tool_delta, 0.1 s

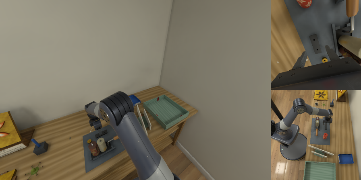R -276 633 419, 0 100 0, 50 0 -86, 66. Base. Camera 1529, 0 55 84, 100 0 0

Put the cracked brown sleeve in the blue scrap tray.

R495509452500500500500 B500500500
